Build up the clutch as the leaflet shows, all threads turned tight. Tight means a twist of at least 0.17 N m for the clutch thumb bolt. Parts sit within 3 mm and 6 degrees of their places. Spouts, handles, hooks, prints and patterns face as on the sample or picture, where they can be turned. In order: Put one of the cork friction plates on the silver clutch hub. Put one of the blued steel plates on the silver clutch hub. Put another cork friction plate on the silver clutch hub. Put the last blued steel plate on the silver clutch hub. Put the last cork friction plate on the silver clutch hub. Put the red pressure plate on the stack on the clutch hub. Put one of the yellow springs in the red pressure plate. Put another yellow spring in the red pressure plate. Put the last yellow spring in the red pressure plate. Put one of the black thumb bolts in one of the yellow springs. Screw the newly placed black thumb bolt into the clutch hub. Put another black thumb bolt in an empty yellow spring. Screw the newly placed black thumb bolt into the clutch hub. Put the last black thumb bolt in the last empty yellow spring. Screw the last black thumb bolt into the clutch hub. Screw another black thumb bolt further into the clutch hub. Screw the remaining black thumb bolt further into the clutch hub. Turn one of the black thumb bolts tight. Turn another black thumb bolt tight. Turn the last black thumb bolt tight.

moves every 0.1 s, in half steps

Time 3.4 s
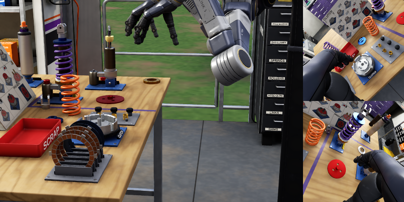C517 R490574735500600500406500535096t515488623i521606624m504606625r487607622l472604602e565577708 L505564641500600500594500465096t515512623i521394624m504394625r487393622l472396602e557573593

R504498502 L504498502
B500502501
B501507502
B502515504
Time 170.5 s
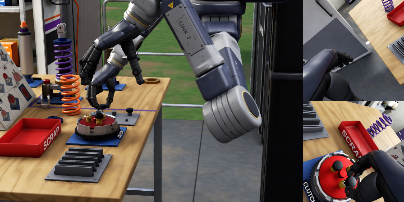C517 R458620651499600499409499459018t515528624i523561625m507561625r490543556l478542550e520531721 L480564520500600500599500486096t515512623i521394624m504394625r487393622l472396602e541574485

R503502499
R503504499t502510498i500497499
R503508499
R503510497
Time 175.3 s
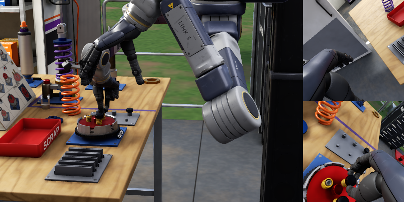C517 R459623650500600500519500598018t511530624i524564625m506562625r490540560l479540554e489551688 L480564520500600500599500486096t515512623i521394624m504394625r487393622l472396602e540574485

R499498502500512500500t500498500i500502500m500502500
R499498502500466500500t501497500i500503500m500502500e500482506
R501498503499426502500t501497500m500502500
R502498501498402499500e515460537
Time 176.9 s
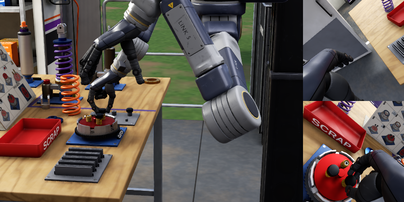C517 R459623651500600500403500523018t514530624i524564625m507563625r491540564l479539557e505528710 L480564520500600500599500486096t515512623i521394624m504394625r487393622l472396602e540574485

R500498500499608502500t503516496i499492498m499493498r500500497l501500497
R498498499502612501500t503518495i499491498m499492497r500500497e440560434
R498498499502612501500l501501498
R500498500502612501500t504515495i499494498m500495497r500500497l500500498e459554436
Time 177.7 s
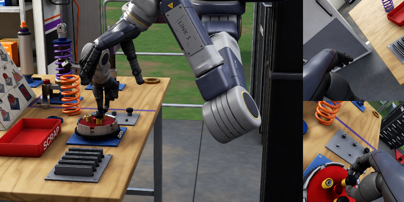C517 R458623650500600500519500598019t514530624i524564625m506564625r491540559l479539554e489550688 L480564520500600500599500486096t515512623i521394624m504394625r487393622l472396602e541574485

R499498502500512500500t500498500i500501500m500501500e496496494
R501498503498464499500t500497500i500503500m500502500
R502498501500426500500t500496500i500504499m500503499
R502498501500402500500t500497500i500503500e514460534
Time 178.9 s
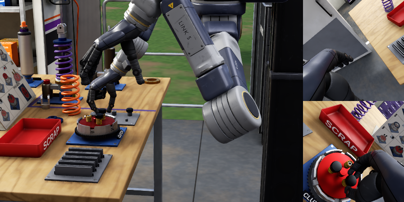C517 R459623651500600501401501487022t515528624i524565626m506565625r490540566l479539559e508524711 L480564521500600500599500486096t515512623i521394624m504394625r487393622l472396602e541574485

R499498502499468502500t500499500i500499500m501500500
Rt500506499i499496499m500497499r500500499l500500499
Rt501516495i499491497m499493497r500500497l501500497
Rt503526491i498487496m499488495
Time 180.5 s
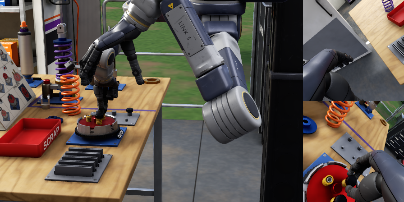C517 R458623650500600500508500600018t514530624i524563625m506563625r490541557l478541551e489549689 L480564520500600500599500486096t515512623i521394624m504394625r487393622l472396602e541574485

R502498501500560500500t499499500i501500500m500500499r500499500l500499501
R502498501500512500500t499497500i500502500m500501500
R502500501500462500500t500496500i500503500m500503500e500480506
R502500501500424500500t500496500i500504500m500503500
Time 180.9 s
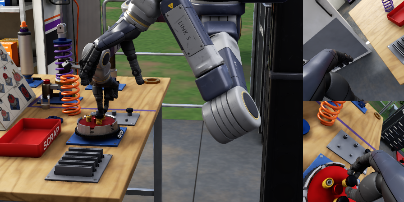C517 R458623650500600500504500600024t513526624i524565625m506566625r490540557l478540552e488548687 L480564520500600500599500486096t515512623i521394624m504394625r487393622l472396602e541574485

R501498503500402500500t500498500e515460537
R503498503498392499500t500499500i500503500m500502500r500500501l501500501e523448549
R503500503498392499500t501500500r500500504
R503500503500392500500i499501500r500499504l501499505e541446558
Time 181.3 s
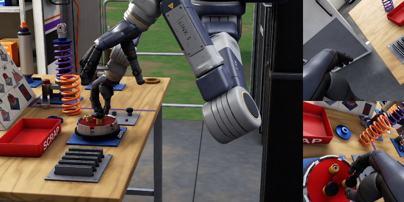C517 R458623650500600500430500571028t513525624i524568625m506568625r490540559l479540553e493539697 L480564520500600500599500486096t515512623i521394624m504394625r487393622l472396602e541574485

R504498502500392500500t502500500r500500506
R504500502500392500500e559442561
R501500503500394500500t501504500i500496500m500496500r500501505l500500503
R501498503500414500500i500495500m500495500e548450535
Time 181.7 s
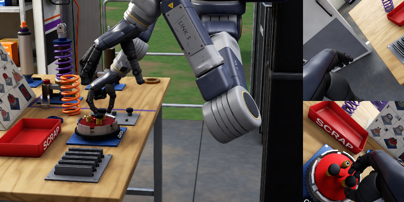C517 R459623651500600501400500499025t515527624i524567625m506567625r490540565l479539558e505526709 L480564520500600500599500486096t515512623i521394624m504394625r487393622l472396602e541574485

R501498503498444499500t500504500i500495500l500500502
R499498502497492501500t500501500i500499500m500499500
R500498500497538501500t501510497i499495498m500496498r500500498l500500499e488528497
R501500498499576502500t502520494i498490497m500491496r500500497l501500497e459542474
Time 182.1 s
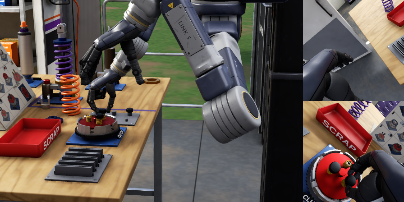C517 R459623651500600500400500504019t514530624i524564625m506563625r490541565l479539559e508525711 L480564520500600500599500486096t515512623i521394624m504394625r487393622l472396602e540574485

R501498498500598500500t503523492i498489496m499490495
R498498499500608500500i499489497r500500497l501501497e438562440
R498498499502612501500t505521493i499489497m499491497r500500497e440560434
R498496499502612501500t505520493i499490497m500493498l500500498e449556434
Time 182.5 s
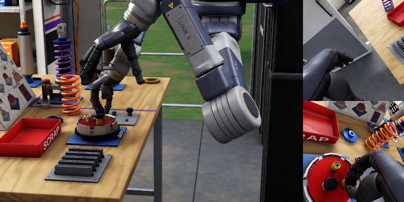C517 R459624651500600500434501575016t513531624i524562625m505561624r491541562l479540555e496537700 L480564520500600500599500486096t515512623i521394624m504394625r487393622l472396602e540574484

R498498499502612501500t505518494i498491497m500494498r499500497l500500498
R498498499501612503500t505515495i498493498m500495498l500500498e471554445
R498498499501608503500t504510498i499495499m500497499r500500498e479542452
R500498500500590500500t501504500i500498500m500499500r500500501l500500501e483518463
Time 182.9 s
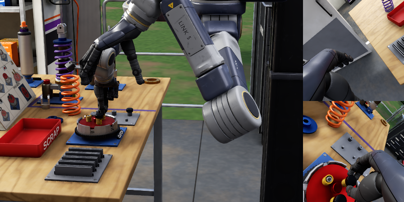C517 R459624650500600500508500600017t513530624i524563625m505562624r490540559l479540553e489548689 L480564520500600500599500486096t515512623i521394624m504394625r487393622l472396602e541574485

R499498502500560500500t500499500i501500500m500501500r501500502
R499498502500512500500t500498500i500502500m500502500
R502498501500466500500t500497499i500503499m500503499
R502498501500426500500t500497500i500504500m500503500e507470520
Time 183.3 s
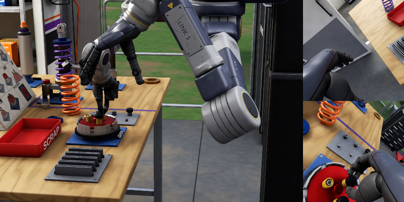C517 R458623650500600500504500600023t512528624i524565625m505565624r491540561l479540555e488548687 L479564520500600500599500486096t515512623i521394624m504394625r487393622l472396602e540574484

R502500501500402500500i500503500m500502500
R503500503500394500500e522452546
R503500503500392500500t502499500i500501500m500502500r499500502l500500502e531446552
R504498502500392500500m501502500l500499503e541446558
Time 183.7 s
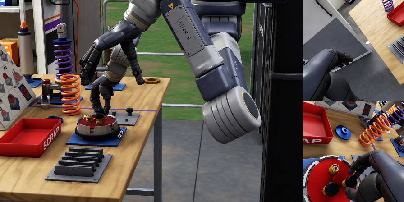C517 R458624651500600500430500571027t513526624i524568625m505567625r491540562l479540556e493538696 L480564520500600500599500486096t515512623i521394624m504394625r487393622l472396602e540574485

R504498502498392499500t502499500i500501500l500499504e552442563
R501498503498392499500m501501501r500500502
R503500503500394500500t501503501i500496500m500497501r500500503e562448554
R503500503500414500500t501504500i500495500m500496500
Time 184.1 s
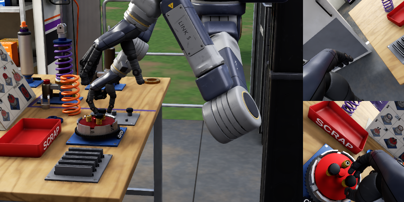C517 R459624651500600501400500499026t514526624i524567625m506567626r490540565l479539559e505526709 L480564520500600500599500486096t515512623i521394624m504394625r487393622l472396602e540574485

R501498503498442499500t501504500m500495500
R498498499497492501500t501503499i499499499m500499499e504492502
R500498500499538502500t501511497i499495498m500496498r500500498l500501499
R501498498500576500500t502519494i498491497m499492496r500500497l501500497e462546478
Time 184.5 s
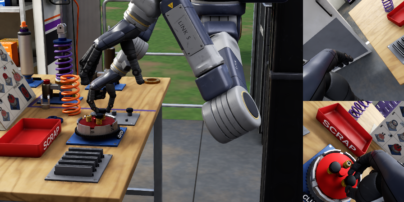C517 R459624651500600500400500504019t514530624i524564625m506563624r490540565l478539559e507524710 L480564520500600500599500486096t515512623i521394624m504394625r487393622l472396602e540574485

R499498497500600500500l501501497e442556457
R498498499499610502500t504522492i498489497m500492497r500500497e437558442
R498498499501612503500t505524491i499489497m500492497r500500497l501500498
R498498499502612501500t505526490i499488496m500491496l500500498e450558436
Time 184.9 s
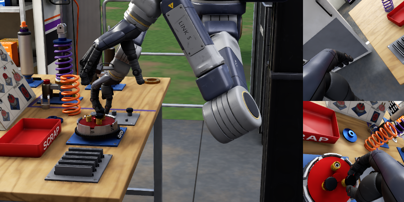C517 R459624651500600500434500575016t513531623i524563625m506561624r490540561l479540555e495537700 L480564520500600500599500486096t515512623i521394624m504394625r487393622l472396602e541574485

R498498499500612500500t506524492i499489497m500492497r500500497l500500498
R498498499500612500500t506521493i498490497m500493498l500500498e472552447
R497498501502608501500t505515495i498493498m500495498
R497498501502588501500t502505499i499498499m500498499r500500501l501500500e485528463
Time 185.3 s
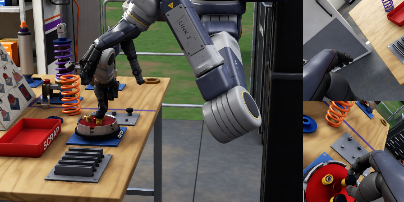C517 R459624650500600500508500600016t512531623i524563625m506562624r490540559l479540553e489548689 L480564520500600500599500486096t515512623i521394624m504394625r487393622l472396602e540574485

R499498502500560500500t500499500i500501500m500500499l500500501e488498476
R499498502499512502500t500498500i501502500m500502500
R499498502499466502500t501497500i501503500m500503500l500500501e498474504
R501498503500428500500
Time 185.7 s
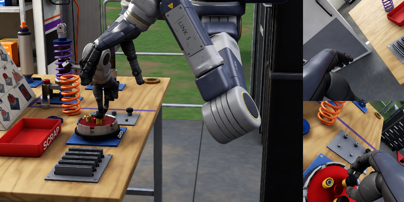C517 R458624650500600500504500600023t512528624i525566625m506565624r490540561l479540554e488546687 L480564520500600500599500486096t515512623i521394624m504394625r487393622l472396602e540574484

R502498501500402500500t501498500i500501500
R504498502500392500500t500498500i500501500r500500501l500500501
R503500503500392500500t501498500i499501500m500501500r500500502l500500502
R503500503500392500500t502498500m500502500l500499502e541448558
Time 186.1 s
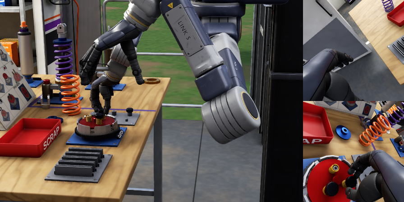C517 R458624651500600500430500571026t513526624i524567625m506566624r490540562l479540556e493538697 L480564520500600500599500486096t515512623i521394624m504394625r487393622l472396602e540574484

R504500502500392500500i499501501m500502501r500500502l501499502
R502498501500392500500t502499501m500502501r500500502l500500502e559444561
R501500503498396499500t501503501i500497500m500498501r500500503l500500503e558442548
R503498503498414499500t501504501i500495500m500496501
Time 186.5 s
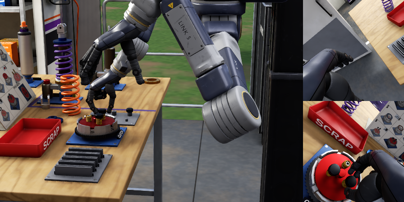C517 R459624651500600500400500500026t515526625i524567626m506567625r490540565l478539559e505525709 L480564520500600500599500486096t515512623i521394624m504394625r487393622l472396602e540574485

R503498503500438500500t500505500m500495500
R499498502500468500500t501508498i500496499m500497499
R499500502t501515495i499492497m500494497r500500498l501500498
Rt500501500i500498500m500499500r500500501l501500500
